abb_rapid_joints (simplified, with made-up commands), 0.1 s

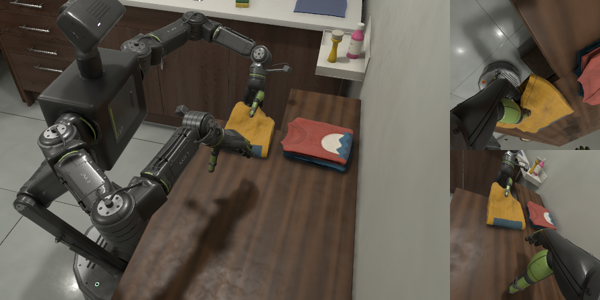R joints 98 40 -85 117 85 -62 25, 423 -33 103, 0 0 -100, 57 82 0, 96, tips 15 -10 124, 21 103 125, 4 104 126, -13 105 121, -28 103 103. L joints 79 75 -87 94 130 -72 99, 435 271 28, 0 -99 -17, 1 -17 99, 0, tips 12 -39 125, 20 -51 126, 4 -53 126, -12 -47 122, -28 -49 109. Torso joints 327. Base. Camera 627 -826 933, -19 69 -70, 96 26 1
T_ROB_R: MoveAbsJ [98.3,40.0,-84.9,116.9,85.2,-62.4,25.3], v10, fine, tool0;
T_ROB_R: g_MoveTo 96.0;
T_ROB_R: Set_thumb [15.3,-10.0,123.7];
T_ROB_R: Set_index [20.6,103.3,125.0];
T_ROB_R: Set_middle [4.1,104.3,125.7];
T_ROB_R: Set_ring [-12.8,105.0,121.5];
T_ROB_R: Set_little [-28.4,102.9,103.1];
T_ROB_L: MoveAbsJ [78.7,75.2,-87.0,94.2,129.8,-71.5,99.3], v10, fine, tool0;
T_ROB_L: g_MoveTo 0.0;
T_ROB_L: Set_thumb [11.9,-39.0,124.9];
T_ROB_L: Set_index [20.1,-50.6,125.7];
T_ROB_L: Set_middle [4.1,-53.2,126.4];
T_ROB_L: Set_ring [-12.4,-47.1,121.9];
T_ROB_L: Set_little [-27.6,-48.6,109.2];
Set_torso [326.6];
Set_base [0.0,0.0,0.0];

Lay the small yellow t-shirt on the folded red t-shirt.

T_ROB_R: g_MoveTo 95.8;
T_ROB_R: Set_thumb [15.4,-9.5,124.0];
T_ROB_R: Set_index [20.5,102.8,125.1];
T_ROB_R: Set_middle [4.1,103.7,126.1];
T_ROB_R: Set_ring [-12.8,105.2,121.4];
T_ROB_R: Set_little [-28.4,103.1,103.4];
T_ROB_L: MoveAbsJ [81.1,75.1,-86.4,96.2,126.7,-73.1,103.8], v100, fine, tool0;
T_ROB_L: Set_thumb [17.3,-64.6,114.7];
T_ROB_L: Set_index [20.0,-36.2,120.5];
T_ROB_L: Set_middle [4.9,-45.2,122.6];
T_ROB_L: Set_ring [-12.3,-46.7,121.7];
T_ROB_L: Set_little [-27.6,-48.5,109.2];
Set_base [0.0,0.2,0.0];
